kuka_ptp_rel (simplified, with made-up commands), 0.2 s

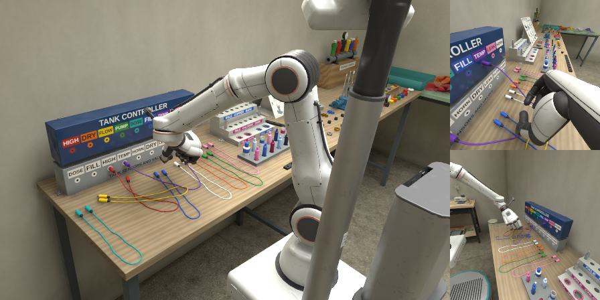R joints -20 13 115 -77 61 138, 660 40 113, 51 5 -86, 9 -100 0, 6, tips 24 47 154, 25 86 157, 9 62 105, -14 57 93, -31 55 85. Torso joints 474. Base. Camera -295 652 746, 66 -60 -46, -65 -76 6

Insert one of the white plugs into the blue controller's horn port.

PTP_REL {A1 4.59, A2 -3.72, A3 4.21, A4 -0.67, A5 -3.35, A6 0.01}
GRIP(5.1)
